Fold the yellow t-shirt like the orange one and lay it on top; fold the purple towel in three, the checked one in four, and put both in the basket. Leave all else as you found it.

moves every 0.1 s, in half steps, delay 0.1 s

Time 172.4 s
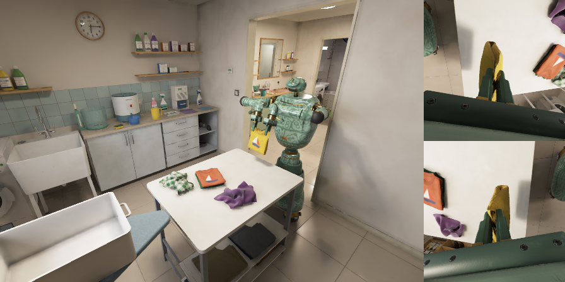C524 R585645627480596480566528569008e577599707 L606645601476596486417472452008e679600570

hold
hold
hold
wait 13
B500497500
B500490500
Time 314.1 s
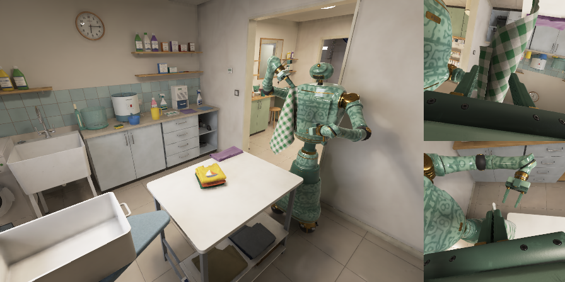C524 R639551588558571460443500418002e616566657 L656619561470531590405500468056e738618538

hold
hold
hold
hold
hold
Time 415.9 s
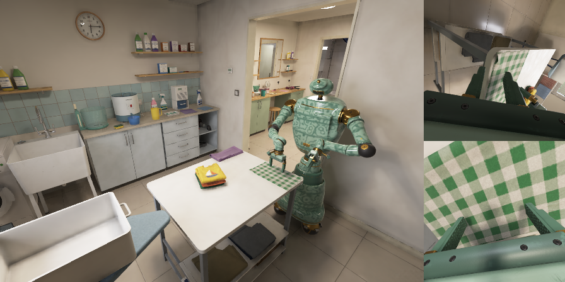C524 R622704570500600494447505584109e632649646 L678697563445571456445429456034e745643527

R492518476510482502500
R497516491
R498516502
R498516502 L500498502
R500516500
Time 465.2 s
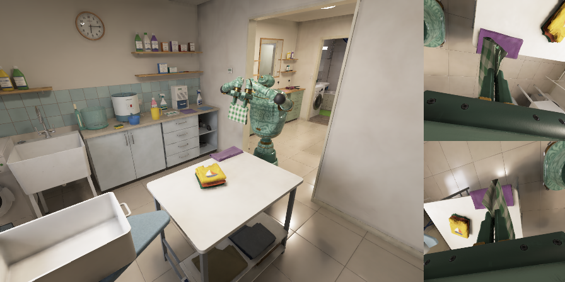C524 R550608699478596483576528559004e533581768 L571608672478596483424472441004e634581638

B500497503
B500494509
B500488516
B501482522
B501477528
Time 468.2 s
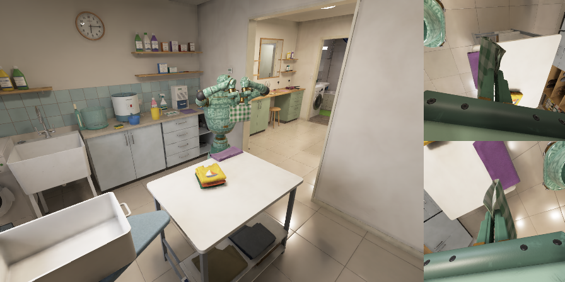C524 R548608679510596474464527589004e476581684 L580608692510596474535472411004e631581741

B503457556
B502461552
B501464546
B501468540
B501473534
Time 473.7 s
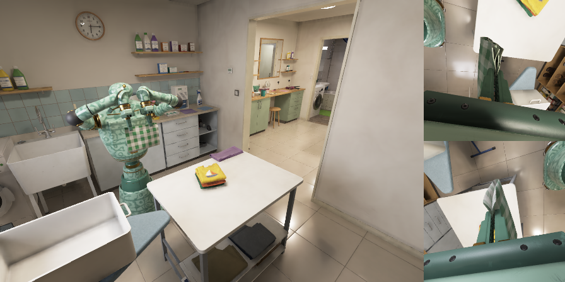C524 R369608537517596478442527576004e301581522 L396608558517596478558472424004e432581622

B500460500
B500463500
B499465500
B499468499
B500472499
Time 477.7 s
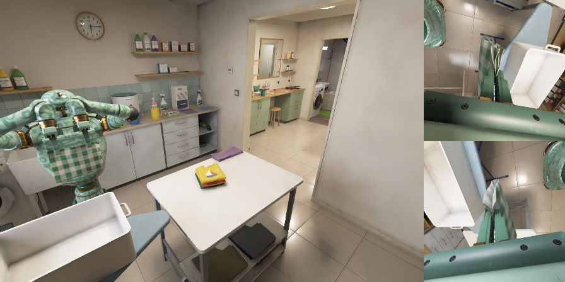C524 R313608458517596478441527576004e244581442 L340608479517596478559472424004e374581543

B502499500
B504500500
B506499500
B508498500
B511497500
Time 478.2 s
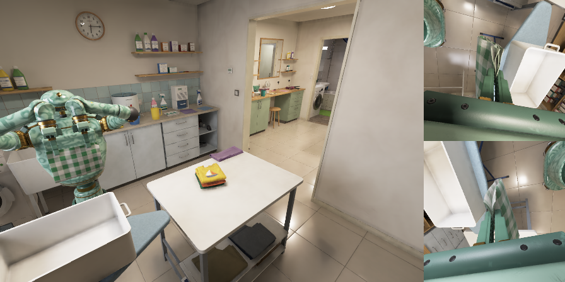C524 R313608456517596478441527576004e244581440 L341608477517596478559472424004e374581541

B513496500
B515496500
B517496500
B518496500
B520495500
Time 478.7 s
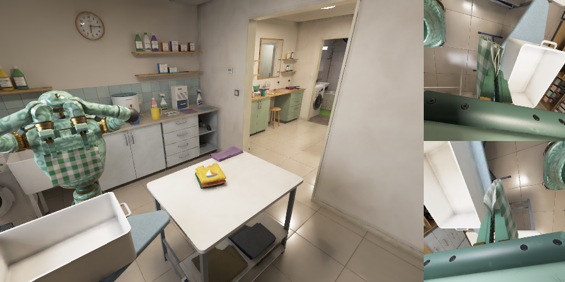C524 R316608450517596478441528576004e246581433 L343608471517596478559472424004e377581534

B522494500
B523494501
B524494501
B525493500
B526493500
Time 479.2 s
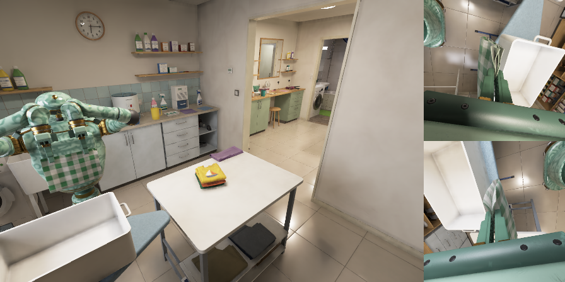C524 R321608439517596478441527576004e251581422 L348608460517596478559472424004e382581523

B527493500
B527493500
B527493500
B527493500
B527493500
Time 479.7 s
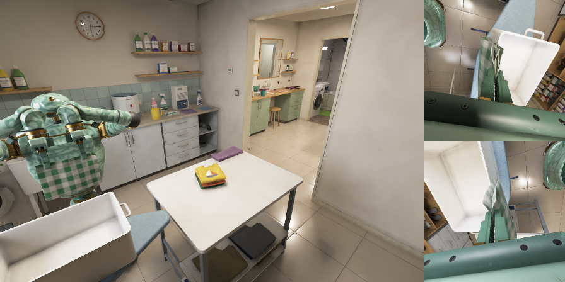C524 R327608425517596478441527576004e257581409 L354608446517596478559472424004e387581510

B527493500
B526494500
B525494500
B524494500
B523494500
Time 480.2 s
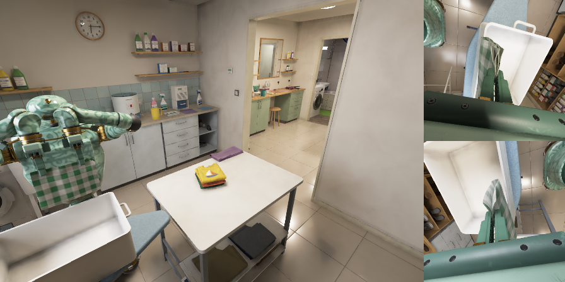C524 R332608413517596478441527576004e263581396 L360608434517596478559472424004e393581497

B522494500
B520494500
B518495500
B517496500
B515496500
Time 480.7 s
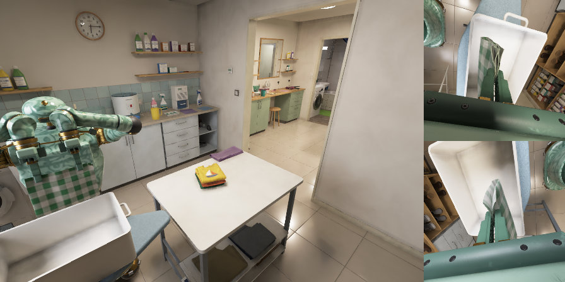C524 R337608401517596478441527576004e267581385 L364608423517596478559472424004e397581486

B513497500
B511497500
B509498500
B506498500
B503499500
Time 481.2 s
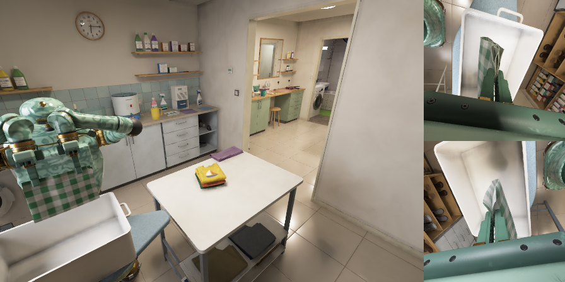C524 R339608396517596478441527576004e270581379 L367608417517596478559472424004e400581480

hold
hold
hold
hold
hold
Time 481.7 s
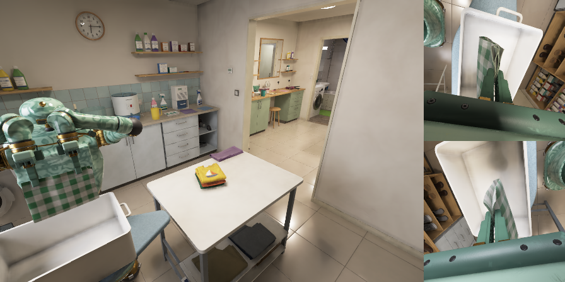C524 R340608395517596478441528576004e270581378 L367608417517596478559472424004e400581479

hold
hold
hold
hold
hold
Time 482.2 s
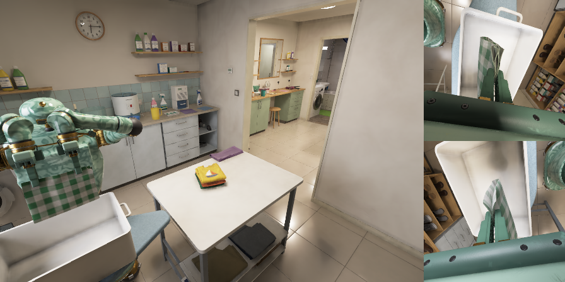C524 R340608395517596478441527576004e270581378 L367608417517596478559472424004e400581479

hold
hold
hold
R501500496 L501500496
R510508475 L510508475
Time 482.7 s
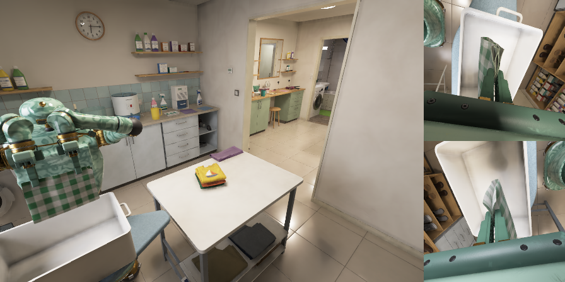C524 R340608395517596478441527576004e270581378 L367608417517596478559472424004e400581479

R522518453 L522518453
R528524438 L528524440502500500500
R528524436502500500500 L528526436
R526522437 L528524438
R526522439e525540498 L528522440498500500500e478542460
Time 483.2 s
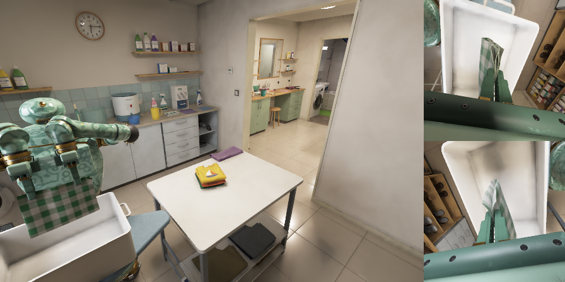C524 R346613382516597480441526576004e272587377 L373613403516597480559474424004e398587472

R526522439498500500500e526542502 L528522438500500500500e474540459
R528526440 L528524440e468536459
R524532449500500500500 L524532449
R520540461 L522542461
R519544467 L521546469
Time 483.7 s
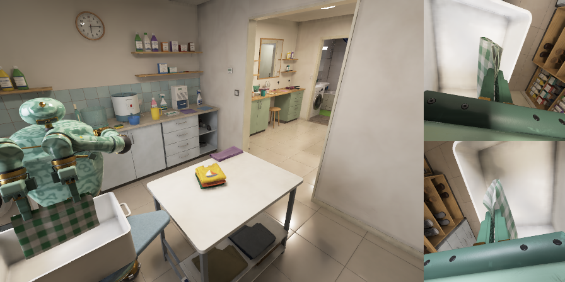C524 R352621367516597480441525577004e279598377 L380621388516597480559475423004e390596462

R519546469 L521546469
R519546469 L521548467
R519548467 L519548467
R519546467 L519546469
R517544470498498500500 L519544471
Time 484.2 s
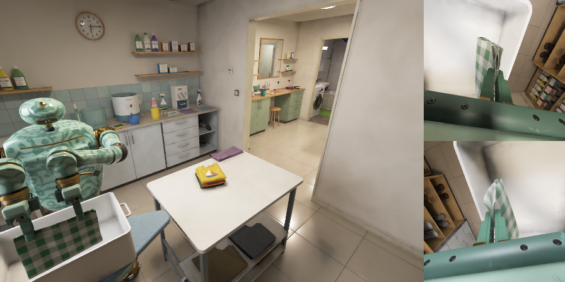C524 R358633358516597480441525577004e283608379 L385633379516597480559475423004e386605457

R511542480 L513542480
R508540489498500500500 L508540489
R505536495 L505536495
R503536496 L505536497
R503536496 L505536497
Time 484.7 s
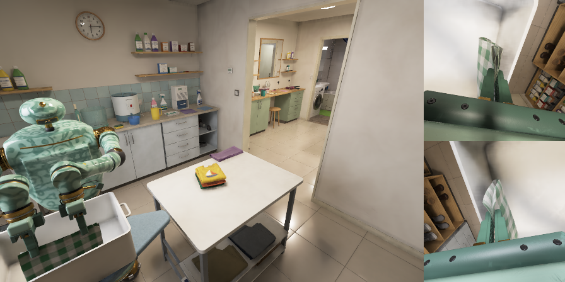C524 R360644354516597480441526577004e286615380 L388644375516597480559474424004e383611455

R503536496 L505538497
R503536496 L505538497
R502536498 L502536498
R497528504 L497528504
R491522509 L492520511
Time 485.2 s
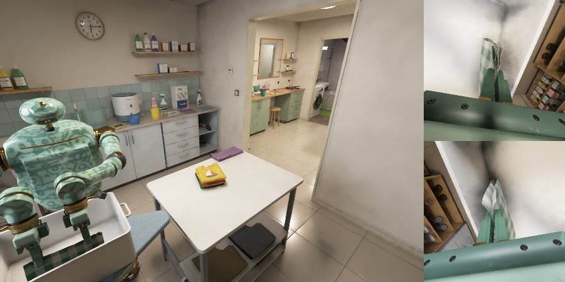C524 R361654353516597480441526577004e285620381 L388654374516597480559474424004e383617455

R488518512 L490518515
R490518515 L490518515
R490518513 L492516513
R488518514 L490518515
R485520518 L487520518
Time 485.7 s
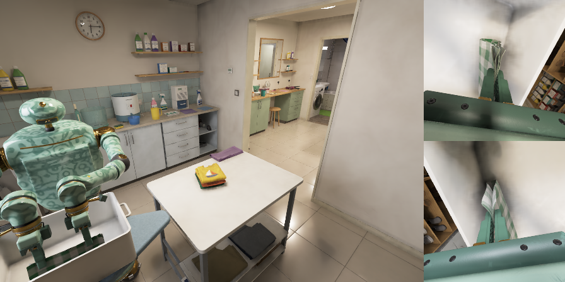C524 R359659356516597479441526577004e282625380 L386659377516597479559474424004e385621458

R485522520 L485522520
R484524522498500500500 L484524522498500500500
R482526522e480530501 L484524522
R482526522e480528501 L482526524
R482526522500498500500 L482524522
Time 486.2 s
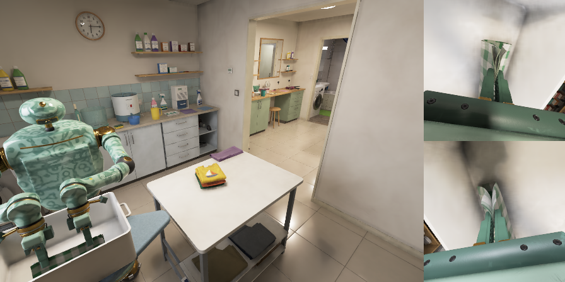C524 R355666361516596479441527576004e277631379 L382666382516596478559473424004e389627462

R482526522 L482526522500498498500
R483524520 L485524520
R482526522500500500500 L484524522500500500500
R484526522 L484524522
R484526522 L484526522
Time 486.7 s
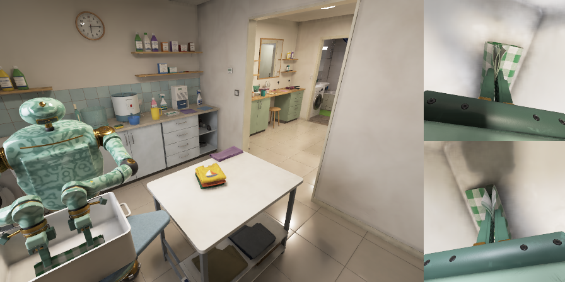C524 R350673367517596478441527576004e272636378 L378672388517596478559472424004e391632466

R485522518 L485524518
R488514512 L490514511
L495504505
hold
hold
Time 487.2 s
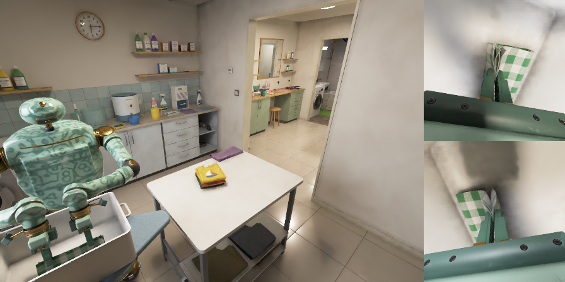C524 R348677370517596478441527576004e269639379 L375677391517596478559473424004e392635468

hold
R500500500
L500500500
Re499496506 Le493500503
R500500502e498492512 L500502502e489494506
Re496486515 Le489486508
R498502502e496484515 Le487484508
Re495480517 L500500500e485480508
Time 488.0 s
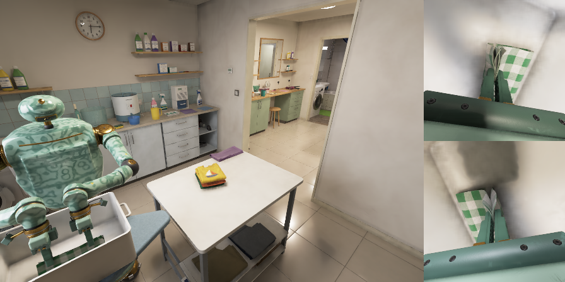C524 R348677370517596479441527576004e269638381 L376677391517596479559473424004e390634469

Re495476517 Le482478509
Re497474520 Le482474509
Re497474518 Le485474508
Re497474518 Le485474508
R500498500e498476516 L500500502e485476506
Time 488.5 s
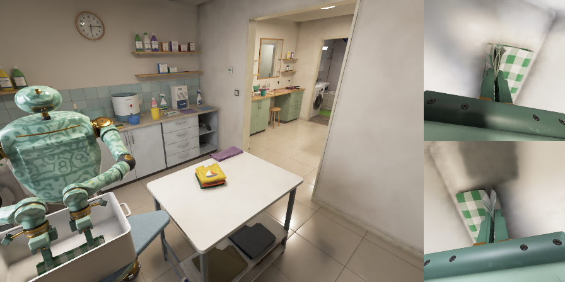C524 R348677370517596478441527576004e268631385 L375677391517596478559473424004e386628471

Re498478514 Le487478504
Re498482510 L500498502e489482504
R498498502 L500496500e493486503
Le496492501
hold
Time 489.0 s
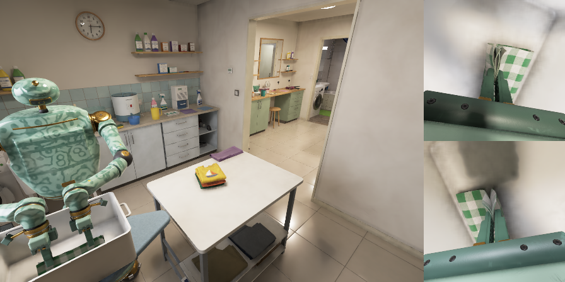C524 R348677370517596479441527576004e267626388 L375677391517596478559473424004e383622472

hold
hold
R497502506 L497504508
R492508511 L492510511
R490514513 L492514515
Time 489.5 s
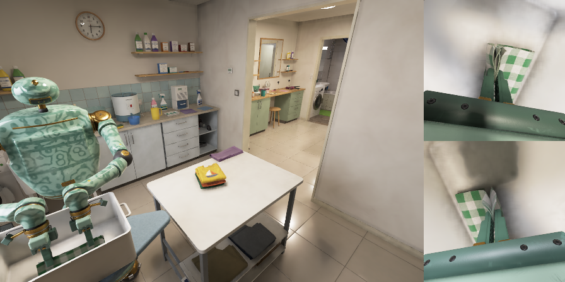C524 R348677370517596479441527576004e267626389 L375678392517596478559473424004e383622473

R490514513 L490512513
R490514513 L490514515
R490512513 L492514513500500498500
R490512511 L492512511
R493512509 L494510509
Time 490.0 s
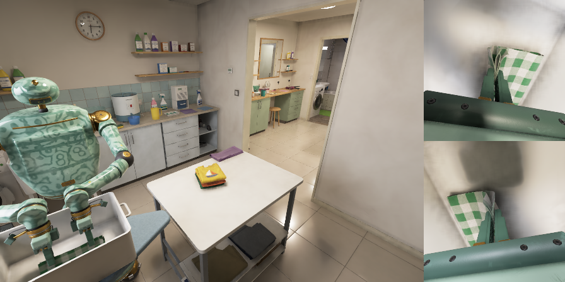C524 R345681374517596478441527576004e264629389 L373681395517596478559472424004e383625475

R493510509498500500500 L494508509
R493510509 L494510509
R493510509 L492510511
R493510507 L493510509
R495506505 L497506506
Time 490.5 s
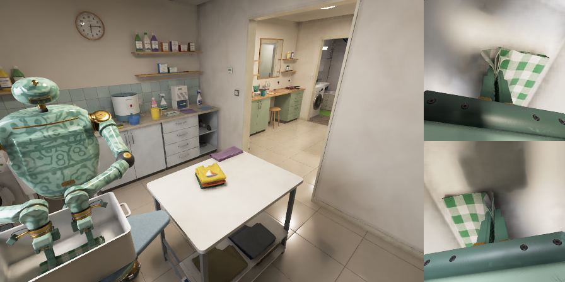C524 R344684376517596478442528576004e262631390 L371684397517596478559472424004e383627477

hold
hold
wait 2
R498498502502500502510 L497498504500500502510
R495496503504500503524 L495498505502500502524
R495496507504500503500 L495498507504500503500
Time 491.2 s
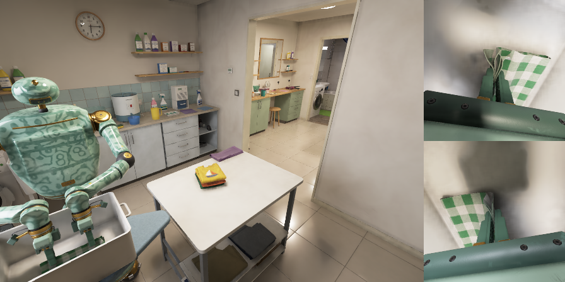C524 R343685376517596478441527576010e262631390 L371685398517596478559473424015e383628478

R495498507504500503504 L495498507506500503504
R492500511507500507500 L493498509507500505500
R490500515511500510504 L488498514511500510504
R487500516513500510500 L487500516513500510500
R487500518515500510500 L485500516513500510500
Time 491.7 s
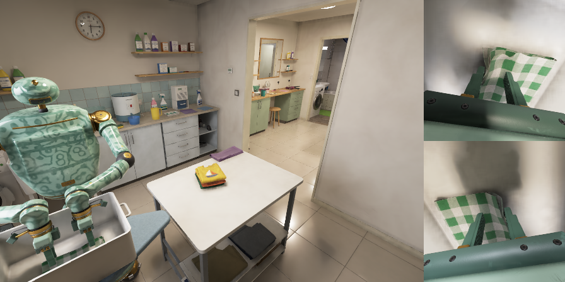C524 R341685378512598484440520578036e263630390 L369685400512598484560480422036e383627477

R487498518513500510500 L485500516513500510500
R487498516513500510500 L487500516513500510500
R488500514511500508500 L489500517513500510500
R490500513511500508500 L490498515511500508500
R493498509 L493498509507500505500
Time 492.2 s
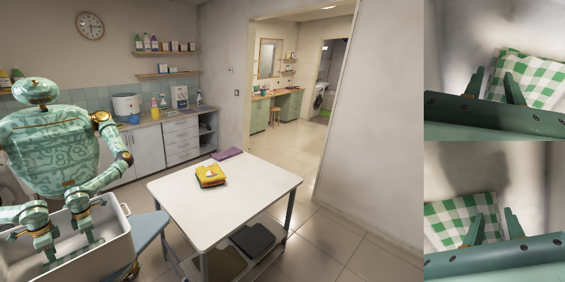C524 R338685382504600494439507579036e264629390 L366685404504600494561493421036e382626476

hold
hold
hold
R500486498 L500486498498500498500
R503472494498500498503 L503472494496500497503
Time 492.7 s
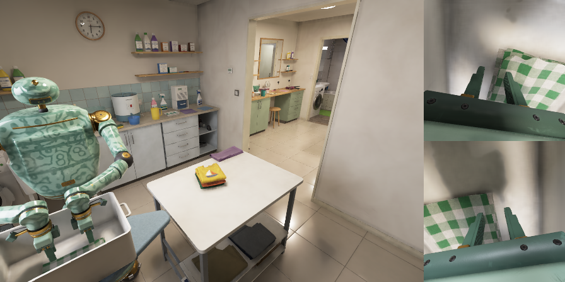C524 R337684384501600498439502579036e265629390 L365685405501600499561498421036e382626475

R505464493496500497500 L505464495496500497500
R505464493496500497500 L507464495496500497500
R507464493496500497500 L507464493496500497500
R507462493494500497504 L507462493496500497504
R505452495495500495500 L505452493495500495500
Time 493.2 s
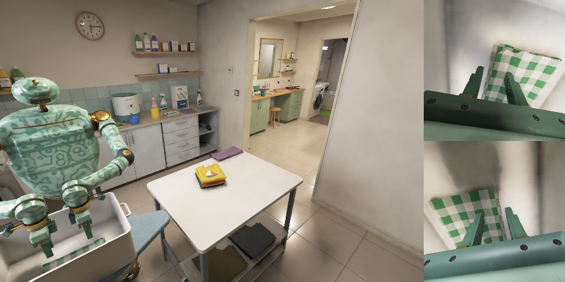C524 R339676382504600495439506579044e265625387 L366676403504600495561494421044e385623475

R503442496493500495503 L503440494493498495503
R503436496493500495500 L501436496493500495500
R505436497493500495504 L503436496493500495504
R505436497493500493500 L505436497493500495500
R503436496493500493506 L505436497493500493506
